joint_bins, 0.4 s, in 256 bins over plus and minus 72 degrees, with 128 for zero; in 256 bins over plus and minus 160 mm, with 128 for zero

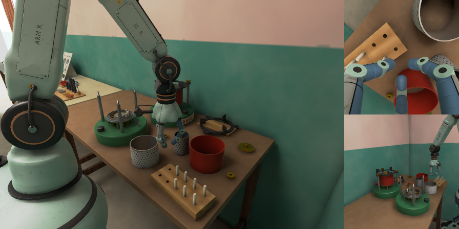R joints 39 5 135 11 34 -52, 234 -200 141, 0 1 -100, 100 6 0, 24, tips 0 -20 146, 17 10 147, -17 10 146. Torso joints 239. Base. Camera -246 -485 506, 79 44 -43, 48 -88 -2

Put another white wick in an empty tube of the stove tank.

140 142 127 135 117 109 43 128 128 128 128 128 128 128 128 128 128 128 128 128
